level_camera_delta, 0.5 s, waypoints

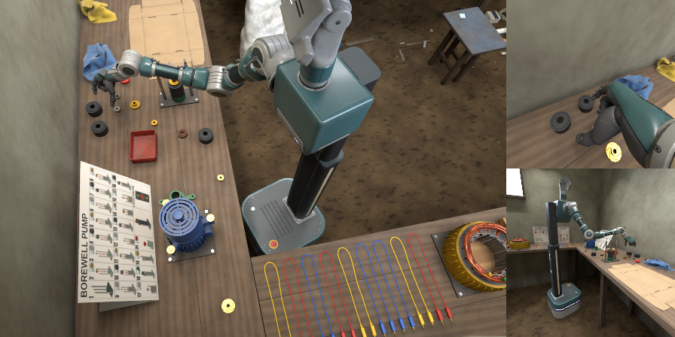R -551 1105 828, -29 87 -41, -81 1 59, 54, tips 15 0 124, 15 94 125, 7 44 74, -10 40 66, -22 39 60. Base. Camera 2036, 2 90 43, 100 -3 0

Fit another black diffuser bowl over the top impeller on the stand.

R474564442500519501501t500500500i500500500m500499499r500500500l500500500 B500500500
